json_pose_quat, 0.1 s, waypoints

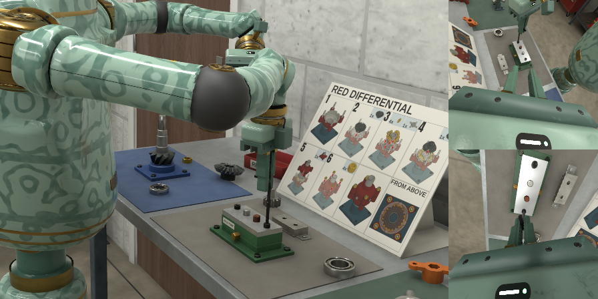R 442 -34 139, 1 1 -100, 54 84 1, 5. L 411 209 255, 3 -77 -64, -100 -3 0, 22. Base. Camera 390 -1222 540, -2 96 -27, 100 3 3
{"right": {"position": [0.442, -0.034, 0.139], "rotation": [0.002, 0.283, 0.959, 0.005], "gripper": 0.005}, "left": {"position": [0.411, 0.209, 0.255], "rotation": [0.295, 0.650, -0.629, 0.308], "gripper": 0.022}, "base": [0.000, 0.000, 0.000]}

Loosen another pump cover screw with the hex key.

{"right": {"position": [0.440, -0.039, 0.139], "rotation": [0.006, -0.058, 0.998, 0.007], "gripper": 0.000}, "left": {"position": [0.411, 0.208, 0.255], "rotation": [0.298, 0.646, -0.634, 0.305]}}
